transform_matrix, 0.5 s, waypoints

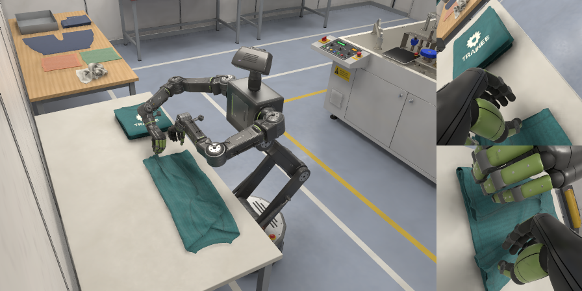R 496 -171 64, 29 17 -94, -52 86 -1, 17, tips 15 31 125, 21 63 125, 4 63 125, -13 64 122, -28 66 109. L 364 -168 88, 0 0 -100, -1 100 0, 28, tips 15 -25 124, 21 -68 125, 4 -69 125, -13 -69 122, -27 -70 109. Base. Camera 988 1420 1274, -39 -72 -58, -89 46 2
right matrix: -0.803 -0.518 0.293 0.496 -0.490 0.855 0.169 -0.171 -0.338 -0.008 -0.941 0.064; gripper: 0.017; thumb: 0.015 0.031 0.125; index: 0.021 0.063 0.125; middle: 0.004 0.063 0.125; ring: -0.013 0.064 0.122; little: -0.028 0.066 0.109
left matrix: -1.000 -0.011 0.002 0.364 -0.011 1.000 0.003 -0.168 -0.002 0.003 -1.000 0.088; gripper: 0.028; thumb: 0.015 -0.025 0.124; index: 0.021 -0.068 0.125; middle: 0.004 -0.069 0.125; ring: -0.013 -0.069 0.122; little: -0.027 -0.070 0.109
base: 0.000 0.000 0.000

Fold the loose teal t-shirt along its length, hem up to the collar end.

right matrix: -0.995 -0.097 0.005 0.533 -0.097 0.995 -0.007 -0.177 -0.004 -0.007 -1.000 0.090
left matrix: -1.000 -0.011 0.002 0.365 -0.011 1.000 0.003 -0.168 -0.002 0.003 -1.000 0.087; thumb: 0.015 -0.026 0.124; index: 0.021 -0.069 0.125
